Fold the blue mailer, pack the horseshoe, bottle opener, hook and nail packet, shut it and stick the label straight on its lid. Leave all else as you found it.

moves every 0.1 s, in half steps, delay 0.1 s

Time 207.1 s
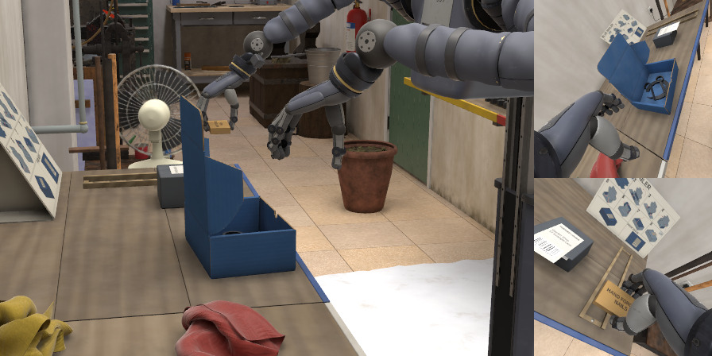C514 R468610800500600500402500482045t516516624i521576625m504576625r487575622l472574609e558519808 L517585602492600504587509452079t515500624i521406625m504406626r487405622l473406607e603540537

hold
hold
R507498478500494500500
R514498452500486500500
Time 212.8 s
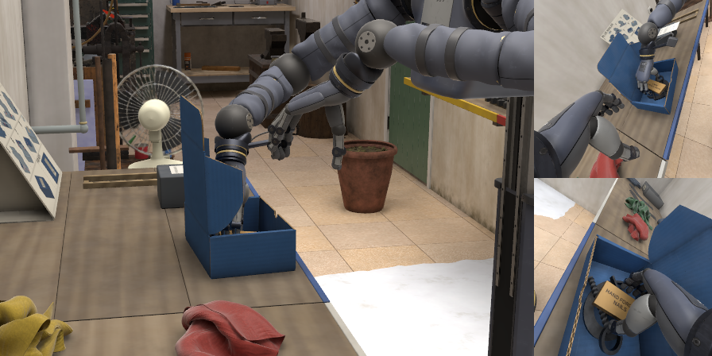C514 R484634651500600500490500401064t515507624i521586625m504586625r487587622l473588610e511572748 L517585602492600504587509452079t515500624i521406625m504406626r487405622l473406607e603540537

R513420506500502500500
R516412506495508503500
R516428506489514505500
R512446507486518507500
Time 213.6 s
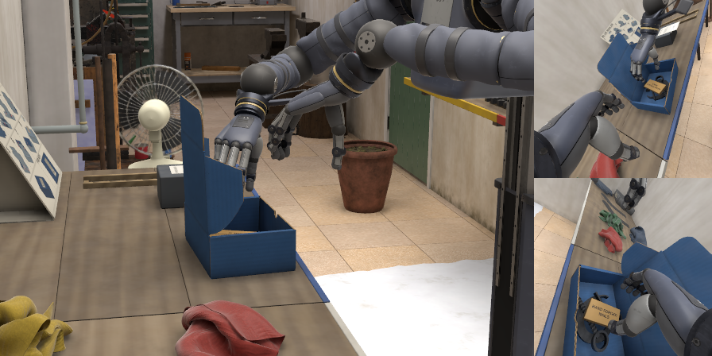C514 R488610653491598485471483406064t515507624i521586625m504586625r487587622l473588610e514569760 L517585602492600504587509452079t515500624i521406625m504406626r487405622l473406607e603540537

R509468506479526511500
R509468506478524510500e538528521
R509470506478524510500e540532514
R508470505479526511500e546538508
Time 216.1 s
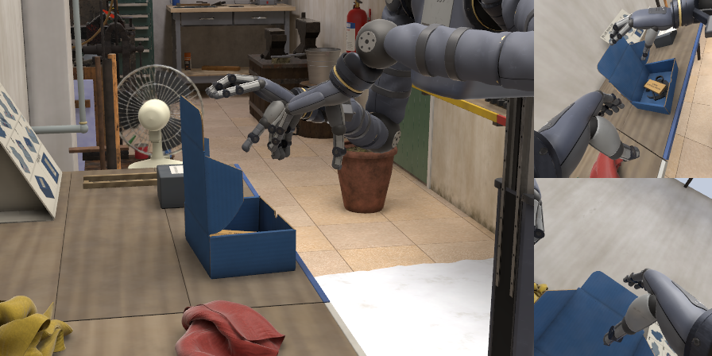C514 R483579651422549461457413478096t515488623i521606624m504606625r487607622l472604602e562604746 L517585602492600504587509452079t515500624i521406625m504406626r487405622l473406607e603541537

R421500475
R441516483
R477528494498500501500
R504522502
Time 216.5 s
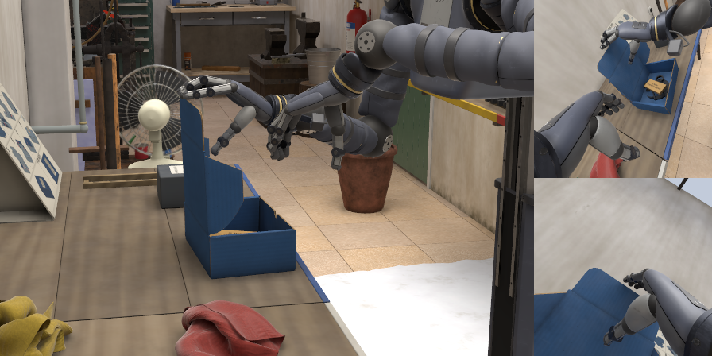C514 R470580647419545462460410481096t515488623i521606624m504606625r487607622l472604602e557604737 L516585602492600504587509452079t515500624i521406625m504406626r487405622l473406607e603540537

R515512505499500503500
R519508507498500504500
R523512509497500507500
R533516510495502510500i500497501
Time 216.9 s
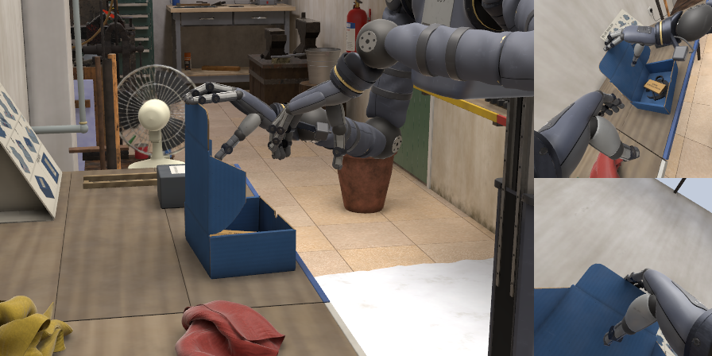C514 R473583648418541461462409483096t515488623i521608623m504606625r487607622l472604602e561605737 L517585602492600504587509452079t515500624i521406625m504406626r487405622l473406607e603540537

R542522513493502514500
R544530512492500517500i500494502
R540538510494498516500i499492503
R529548507495498510500i499490504l501499501
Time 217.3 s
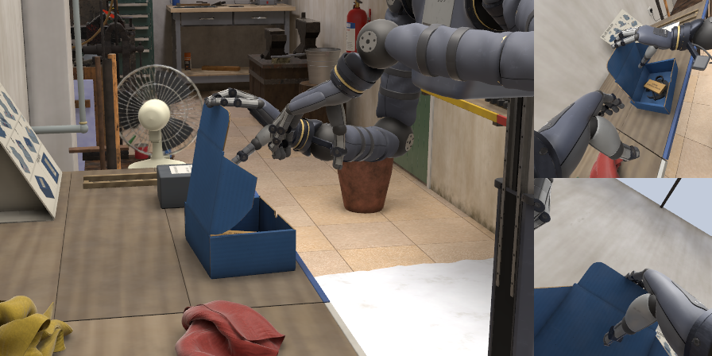C514 R480585650414531460472405487096t515488623i522612622m504606625r487608622l472605602e568606741 L517585602492600504587509452079t515500624i521406625m504406626r487405622l473406607e603540537

R520558506496500505500i499487505r501497500
R508566502500500500500i499483507
R497572499i499481507m500498501r501494501
R486560497501500497500i500484505r500498501
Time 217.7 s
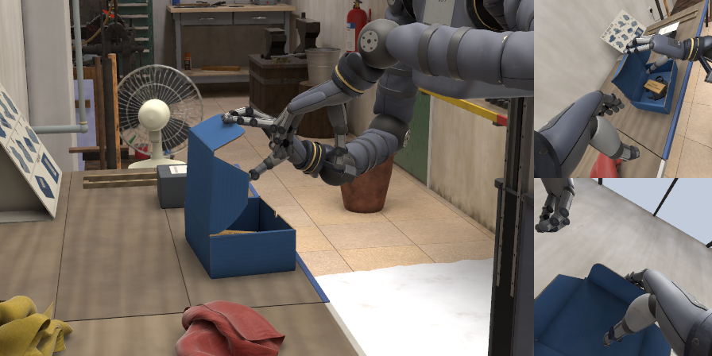C514 R486595651412523459479403490096t515488623i521609623m504607625r488607621l473603603e567604746 L517585602492600504587509452079t515500624i521406625m504406626r487405622l473406607e603541537

R485556495r500500501l499501499
R480550494r500501500l499502499
R477548494i500493502
R481532496i500495502
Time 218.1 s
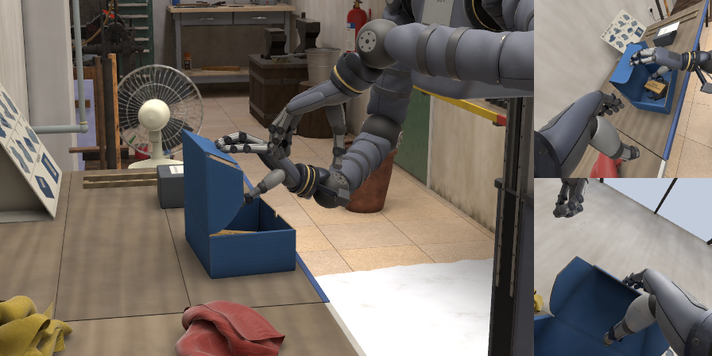C514 R483606650412523459479403490096t515488623i521601626m504606626r488606622l472603603e563604745 L517585602492600504587509452079t515500624i521406625m504406626r487405622l473406607e603541537

R494510499502500496500
R515478505508500483500i500497501
R531454511515502471500i500499500
R532442512517500467500i500501500
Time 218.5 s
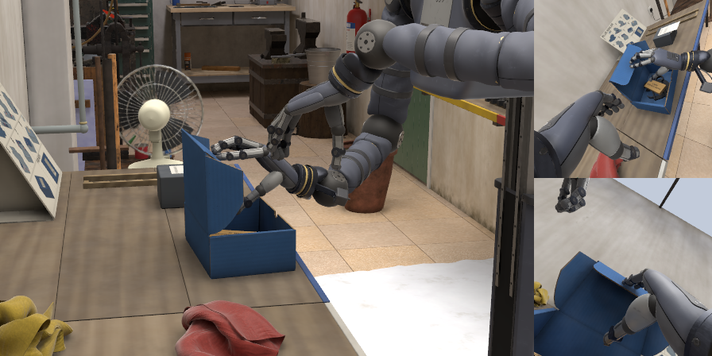C514 R483606650414532460471405487096t515488623i521599626m504606626r488607621l472605602e564605745 L516585602492600504587509452079t515500624i521406625m504406626r487405622l473406607e603540537

R522442512515500469500i500502499e579506482
R510444508513500472500i500505499e534502483
R503446505513500472500i500505498e486502493
R501454502514500474500i500506498e458502494
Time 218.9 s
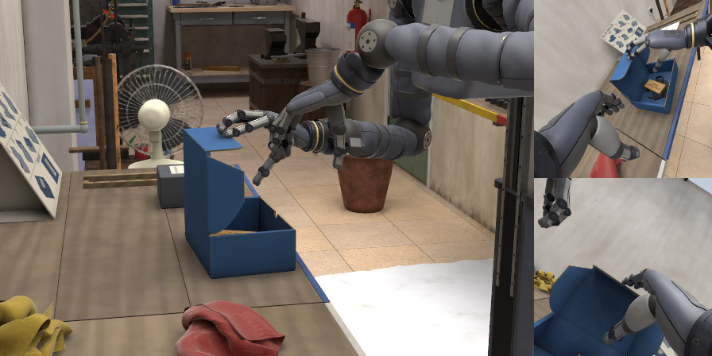C514 R488594653424554465451416478096t515488623i521601626m504606626r488607621l472605602e579606743 L517585602492600504587509452079t515500624i521406625m504406626r487405622l473406607e603540537

R503462501512498478500
R504474499509498485500
hold
R500498500
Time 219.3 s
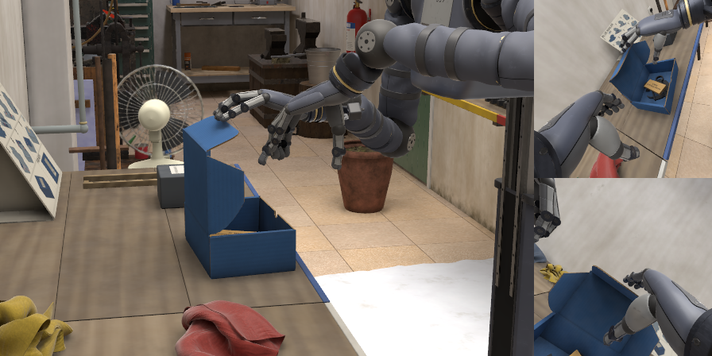C514 R489588653433567468440426471096t515488623i521606624m504606626r488607621l472605602e570606742 L517585602492600504587509452079t515500624i521406625m504406626r487405622l473406607e603541537

hold
hold
hold
R494492509504496495500t500504501i500492501m500496499r500496500l500497502 L475492502499500498500t500496500i500505500m500504500r501504500l500504502
R489480519510490489500t500511501i500484501m500488499r500488500l500491505 L447484506499500496500t500488500i500513500m500512500r501512500l500512502
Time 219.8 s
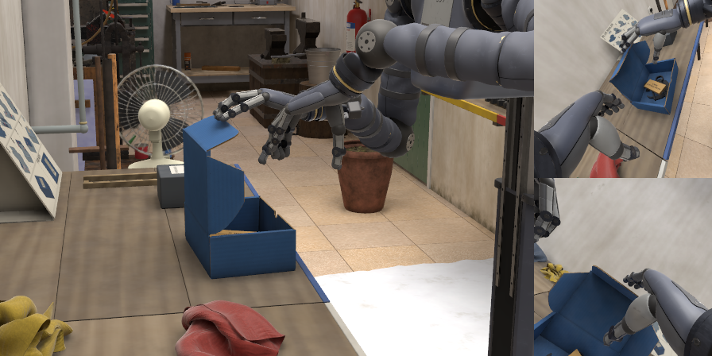C514 R489588653433567469439426471096t515488623i521605624m504606626r488607621l472605602e569606742 L516585602493600504587508452079t515500624i521406625m504406626r487405622l473406607e603541537

R479470530515486483500t500511501m500489500r500488500 L417474512498500494500t500488500m500512500r500512500
R474466536520482480500t500513500i500488500m500487500r499488500l501491504 L397468515496500493500t500499500i500501500m500500499r500506500l500503500
R473460539521478477500t500512500i500488500m500488500r499488500l501490503 L393464520496500493500t501485499i500507500m500503499r500505500l499501500
R477458539521478477500t500512500i500495500m500488500r500488500l500490502 L398466526496500493500t500498500i500503500m500504500r500503500
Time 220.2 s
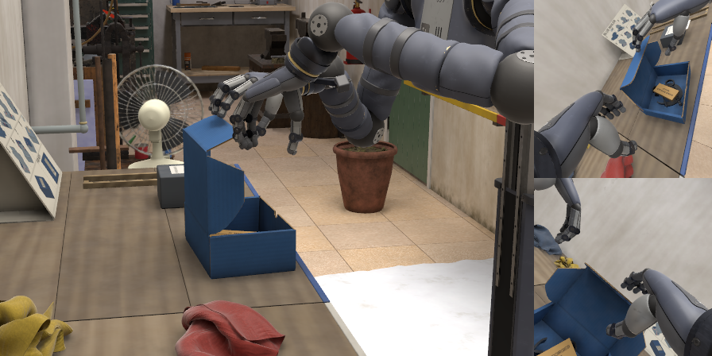C514 R485581660446579471435438456072t515502624i521587625m504591625r488592622l473594607e553601749 L498579605497600502587503451061t515491625i521416625m504415625r488416622l473416609e584549541

R479458538519478478500t500506500i500495500m500495500r500495500l500492501 L405474538t500496500m500505500l500502500
R479462538519478478500t500504500m500495500r500495500l500495500 L415488546497500499500t500495499i500504499
R474466536521480477500t500499500i500499500m500499500l500497500 L439516538t500501500i501500500m500501500
R469472532522480479500t500514499i500493500m500496500 L464542526i500499500
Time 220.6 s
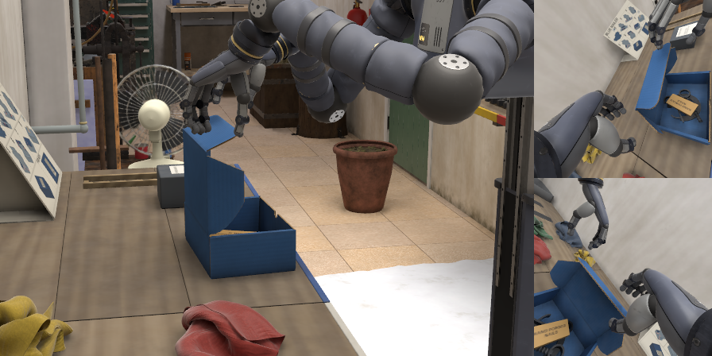C514 R480573668464590476435457437055t515511624i521581625m504582625r487583622l473583609e533589758 L479575613501600500587500451047t515483624i521422625m504419625r488419622l473418609e561551552

R457482526522478479500t500502500i500499500m500498500 L488566510
R448492522521478477500t500515498i500492499m500495499 L500578500
R439500521521480477500t500496500i500503500m500499500 L503570498
R436508518519480478500m500501500 L503552501
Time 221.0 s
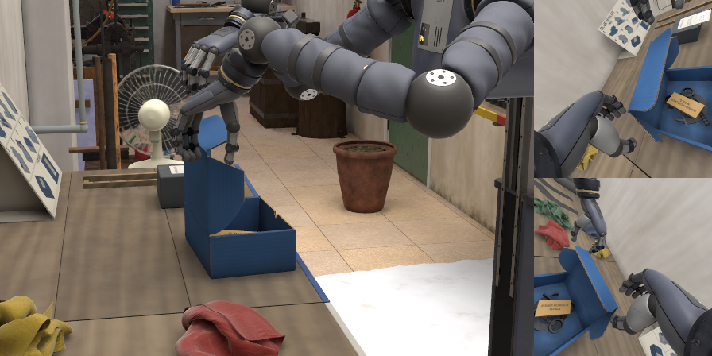C514 R471570675482598487440479423041t515521624i521575625m504578625r487581622l473582609e520576760 L476589615500600500587500451051t515486624i521420625m504420625r488419622l473418609e559556556

R438514514517480479500 L501528502
R447522513515484483500m500501500
R463540510511488488500
R479556504507492493500
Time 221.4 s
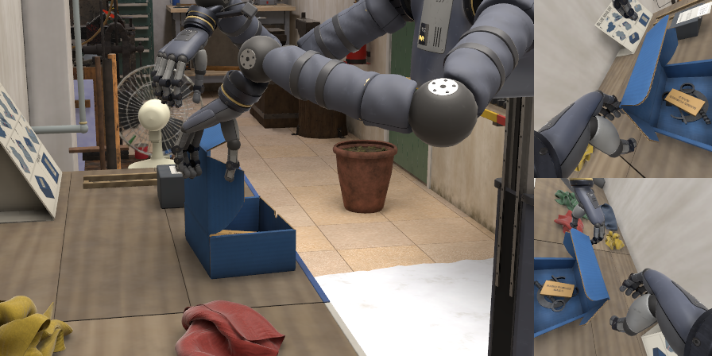C514 R459574679498600498450497414051t515514624i521580625m504580625r487581622l473582609e511568756 L476595615500600500587500451051t515486624i521420625m504420625r488419622l473418609e560560556

R492570503
R499574503
R502566503
R501548502
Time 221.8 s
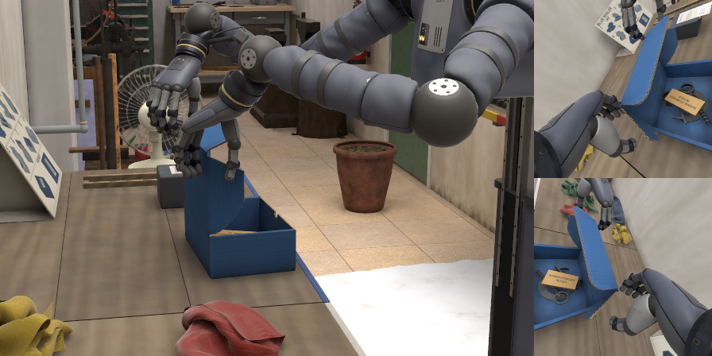C514 R458589679500600500452500412051t515514624i521580625m504580625r487581622l473582609e514571756 L476594615500600500587500451051t515486624i521420625m504420625r488419622l473418609e560560556

R502526499
R502508499
hold
hold
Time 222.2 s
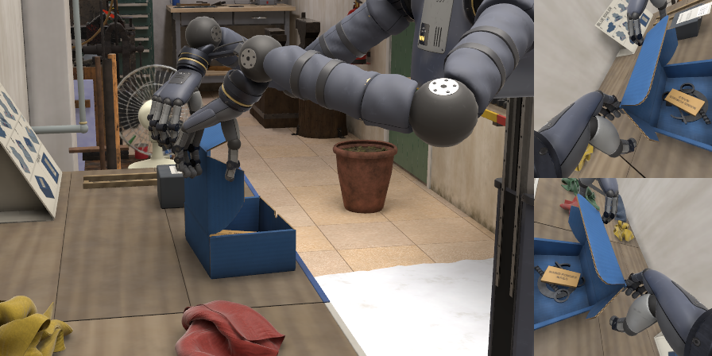C514 R458594679500600500452500412051t515514624i521580625m504580625r487581622l473582609e516574757 L476594615500600500587500451051t515486624i521420625m504420625r488419622l473418609e560559556

R505500492 L499500510
R508500483 L496500519
R513500472 L494500530
R516500466 L495500537e479500516
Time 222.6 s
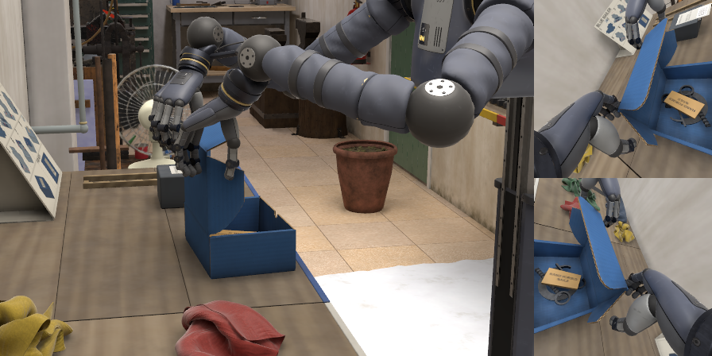C514 R459594677500600500452500413051t515514624i521580625m504580625r487581622l473582609e516574756 L476594618500600500587500451051t515486624i521420625m504420625r488419622l473418609e559560557

R519500464 L496500541e478500517
R519498466 L496500538
R515500478t500501500 L500500526
R510500493 L506500513
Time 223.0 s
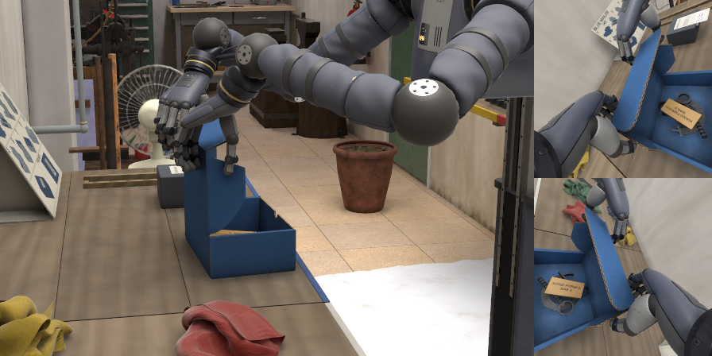C514 R463594670500600500452500412052t514513624i521580625m504580625r487581622l473582609e515576752 L475594626500600500587500451053t514488624i521420625m504420625r488419622l473418609e555560561

R511502502 L510502505t501498500
R512502504 L512504504t501497500
R523510506t501502500 L523510506
R535518510t502502500i500499500 L535518510
